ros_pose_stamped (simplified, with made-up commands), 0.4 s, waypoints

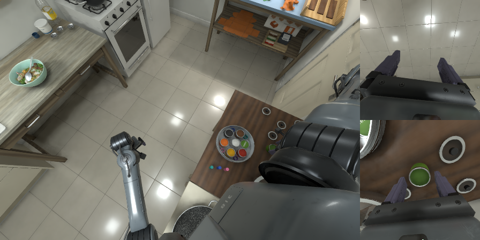R -113 -562 54, 0 0 -100, -5 -100 0, 70. L 462 33 149, 0 0 -100, 0 100 0, 94. Base. Camera 199 -40 940, 25 -26 -93, -72 -69 0
right_pose: {position: {x: -0.1134, y: -0.5624, z: 0.0540}, orientation: {x: -1.000, y: 0.025, z: 0.001, w: 0.001}}
right_gripper: {position: 0.0696}
left_pose: {position: {x: 0.4622, y: 0.0329, z: 0.1488}, orientation: {x: 0.000, y: -1.000, z: 0.000, w: 0.000}}
left_gripper: {position: 0.0940}
base: {forward: 0.0000, left: 0.0000, turn_left: 0.000}

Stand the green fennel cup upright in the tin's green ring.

right_pose: {position: {x: -0.1134, y: -0.5620, z: 0.0360}, orientation: {x: -1.000, y: 0.025, z: 0.001, w: 0.000}}
right_gripper: {position: 0.0466}
left_pose: {position: {x: 0.4622, y: 0.0330, z: 0.1489}, orientation: {x: 0.000, y: -1.000, z: 0.000, w: 0.000}}
